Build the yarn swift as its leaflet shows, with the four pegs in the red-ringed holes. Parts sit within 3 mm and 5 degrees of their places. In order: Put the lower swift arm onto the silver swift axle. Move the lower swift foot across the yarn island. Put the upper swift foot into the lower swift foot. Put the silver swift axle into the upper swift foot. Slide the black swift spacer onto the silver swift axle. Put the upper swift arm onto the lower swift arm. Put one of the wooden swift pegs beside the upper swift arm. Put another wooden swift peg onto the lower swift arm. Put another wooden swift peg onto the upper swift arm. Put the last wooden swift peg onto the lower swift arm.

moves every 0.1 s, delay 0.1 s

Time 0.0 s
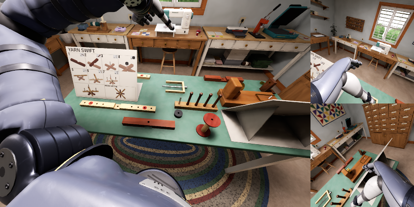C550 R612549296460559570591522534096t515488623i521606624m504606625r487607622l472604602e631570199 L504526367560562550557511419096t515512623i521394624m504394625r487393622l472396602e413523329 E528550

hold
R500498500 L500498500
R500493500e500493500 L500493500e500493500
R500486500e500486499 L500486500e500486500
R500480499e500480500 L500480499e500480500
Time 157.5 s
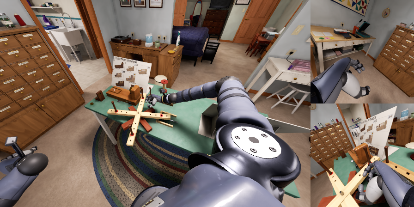C545 R483643392422557475470501596014t517526606i517568608m506543574r490540566l478539559e577569341 L347628297452557567581500558048t515485624i524422626m506422625r490460566l479461559e381601201 E464545

R513505547501519500500
R513505546500518500500
R513505545500517500500
R511505542501517500500
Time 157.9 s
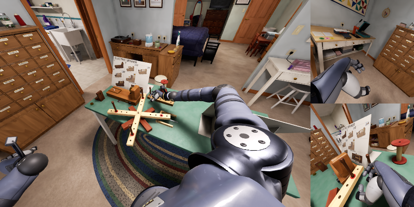C545 R489646413418557498497500600014t517526606i517568608m506543574r490540566l478539559e575579340 L347628297452557567581500558048t515485624i524422626m506422625r490460566l479461559e381601201 E464545

R512505538501516500500
R513506534500514500500
R509505525500510500500
R503501515500506500500
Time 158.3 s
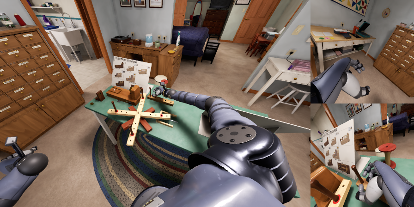C545 R494648429420557515519500598014t517526606i517568608m506543574r490540566l478539559e570592336 L347628297452557567581500558048t515485624i524422626m506422625r490460566l479461559e381601201 E464545

R501501507
hold
hold
hold
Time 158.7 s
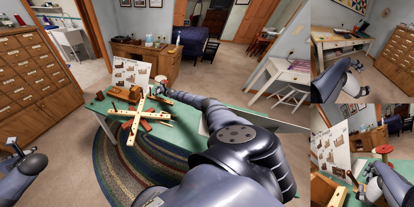C545 R495648434421557520524500597014t517526606i517568608m506543574r490540566l478539559e567594336 L347628297452557567581500558048t515485624i524422626m506422625r490460566l479461559e381601201 E464545

R491505503501501500500
R483511505
R480514505
R482512506
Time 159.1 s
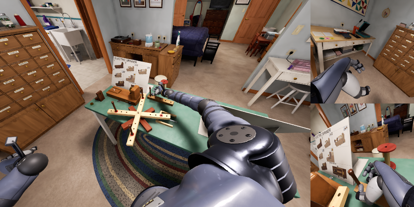C545 R491651434421557521525500597014t517526606i517568608m506543574r490540566l478539559e562597337 L347628297452557567581500559048t515485624i524422626m506422625r490460566l479461559e381601201 E464545

R489507504
hold
hold
hold
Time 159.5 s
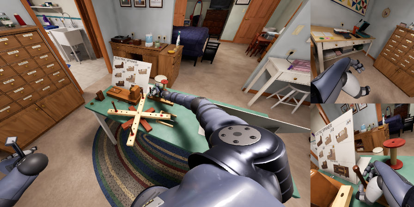C545 R487654436421557521525500597014t517526606i517568608m506543574r490540566l478539559e555595339 L347628297452557567581500558048t515485624i524422626m506422625r490460566l479461559e381601201 E464545

Rt501504500i501496500
Rt501505500i501495500
Ri500495500
Ri500495500
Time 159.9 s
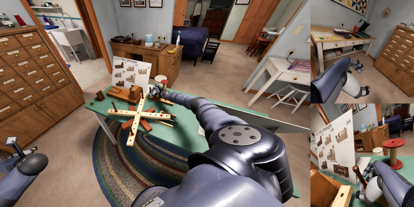C545 R487654436421557521525500597010t518529606i518565608m506543574r490540566l478539559e555595339 L347628297452557567581500558048t515485624i524422626m506422625r490460566l479461559e381601201 E464545

Rt500501500i501495500
Rt500502500i501495500
Rt500503500i501495500
Rt500504500i500495500
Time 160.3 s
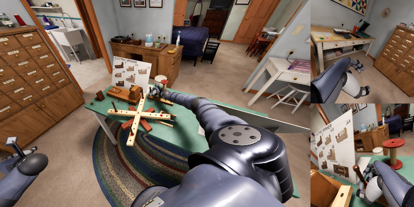C545 R487654436421557521525500597004t518532606i519559608m506543574r490540566l478539559e555595339 L347628297452557567581500558048t515485624i524422626m506422625r490460566l479461559e381601201 E464545

Rt500500499i500499499
Rt500502498i500497497m500500498r500500498l501500499
Rm500500497r500500497l501500497
Rt500504498i500496498m500500497
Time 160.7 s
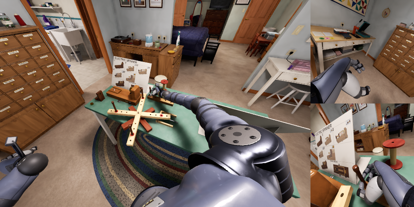C545 R487654436421557521525500597002t518533606i519557608m506543574r490540565l479539559e555595339 L347628297452557567581500558048t515485624i524422626m506422625r490460566l479461559e381601201 E464545

Rt500503499m500500497r500500497l500500498
Ri501496498m500500497r500500497l500500498
Rm500500497l500500498
R500499500m500500497r500500497l500501498
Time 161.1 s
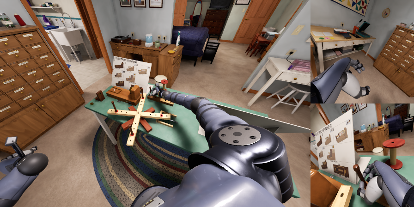C545 R487654436421557521525500597001t518534606i518557608m506544570r490540562l479540556e555595339 L347628297452557567581500558048t515485624i524422626m506422625r490460566l479461559e381601201 E464545

R500492499
R500483499m500500497r500501498l500501498
R501476498
R500474493
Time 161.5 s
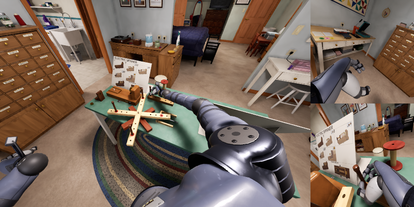C545 R487651436421557521525500597001t518534606i519557608m506544566r490540559l478541553e557597338 L347628297452557567581500558048t515485624i524422626m506422625r490460566l479461559e381601201 E464545

R499480476m500501499r500501499
R499486459
R501487450500500500500
R501487448
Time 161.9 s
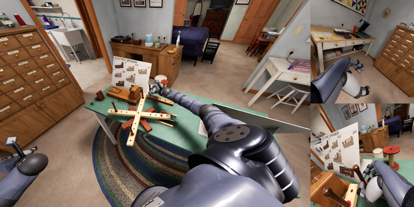C545 R487642426421558521525500597002t518534606i519557608m506544564r490542558l478541552e568603330 L347628297452557567581500558048t515485624i524422626m506422625r490460566l479461559e381601201 E464545

R500489447
R498490446e520518467
R496490445e503537453
R497490445e484552437
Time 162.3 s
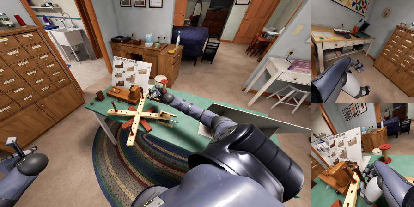C545 R487636404421558522526499597002t518534606i519557608m506545564r490542558l478541552e579610317 L347628297452557567581500558048t515485624i524422626m506422625r490460566l479461559e381601201 E464545

R500491445e467556426
R505491447e458547423
R518495454e482525436
R531498463e516503455
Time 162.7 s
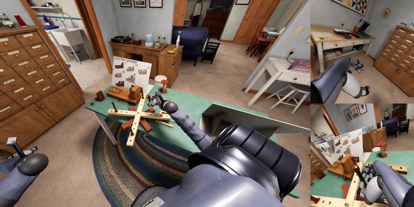C545 R488632382421558521526499597002t518534606i519557608m506545564r490542558l478541552e568631288 L347628297452557567581500558048t515485624i524422626m506422625r490460566l479461559e381601201 E464545

R542502476e538489469
R544506487e542482478
R531513494e529486484
R515517497e513493489
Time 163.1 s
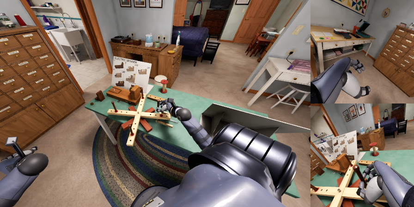C545 R504632370421558521526499597002t518534606i519557608m506545564r490542558l478541552e580629273 L347628297452557567581500558048t515485624i524422626m506422625r490460566l479461559e381601201 E464545

R504514499e504498495
R501507500e501499498
hold
hold
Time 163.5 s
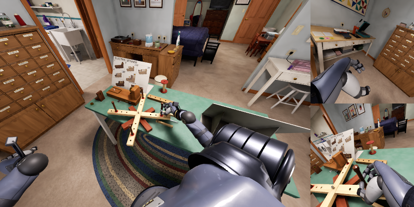C545 R509637370421557521525500597002t518534606i519557608m506545564r490542558l478541552e584627269 L347628297452557567581500558048t515485624i524422626m506422625r490460566l479461559e381601201 E464545

hold
hold
R499503499500499500500
R499505499
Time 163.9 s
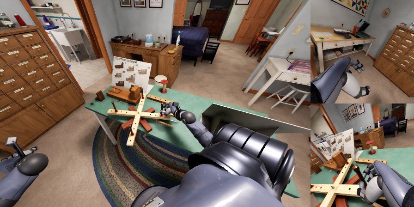C545 R509637370421557521525500597002t518534606i519557608m506545564r490542558l478541552e584627269 L347628297452557567581500558048t515485624i524422626m506422625r490460566l479461559e381601201 E464545

R500504499
R500502500
R500505500
R500507500
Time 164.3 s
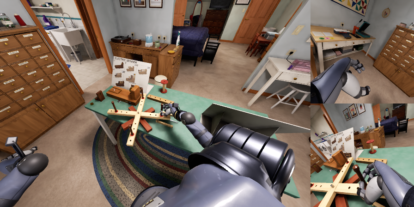C545 R508639369421557520524500597002t518534606i519557608m506545564r490542558l478541552e584627269 L347628297452557567581500558048t515485624i524422626m506422625r490460566l479461559e381601201 E464545

R500509499
R500509499
R500506500
R500503500
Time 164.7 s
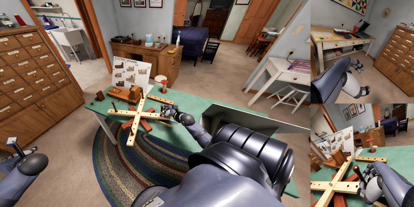C545 R508643369421557520524500597002t518534606i519557608m506545564r490542558l478541552e584627268 L347628297452557567581500558048t515485624i524422626m506422625r490460566l479461559e381601201 E464545

hold
hold
hold
Rt500501499i500498499
Rt501500500i500499500
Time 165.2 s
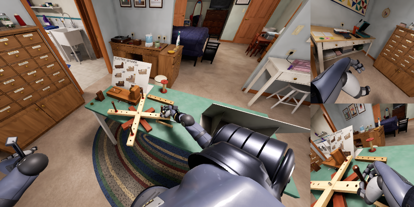C545 R508643369421557520524500597002t518534606i519557608m506545564r490542558l478541552e584627268 L347628297452557567581500558048t515485624i524422626m506422625r490460566l479461559e381601201 E464545

Rt500498500i500501500
Rt500497501i500503500
Rt500496500i500504499
Rt499493500i499509500m500499502r500500502l500500502
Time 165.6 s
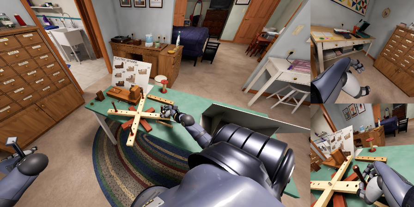C545 R508643369421557520524500597005t518532607i519559608m506545564r490542558l478541552e584627268 L347628297452557567581500558048t515485624i524422626m506422625r490460566l479461559e381601201 E464545

Rt499495500m500499505r500498503
Rm500499507r500499506l501497503
Rm500500506l501498503
Rm500500505r500500504l501499503
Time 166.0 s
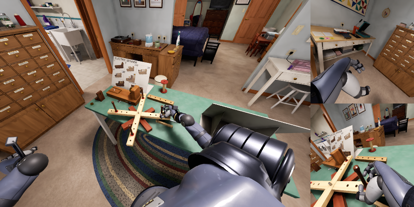C545 R508643369421557520524500597014t517526607i518568608m506543570r490540562l479539555e584627268 L347628297452557567581500558048t515485624i524422626m506422625r490460566l479461559e381601201 E464545

R504497499
R512492497r500500502l500500502
R520485495
R524479495l500500502
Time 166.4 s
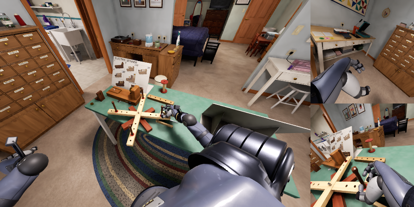C545 R512641368421557520524500597014t517526607i518568608m506543574r490540565l479539558e586626267 L347628297452557567581500558048t515485624i524422626m506422625r490460566l479461559e381601201 E464545

R526474495
R527467496
R526463497
R525463497499500500500e522477499
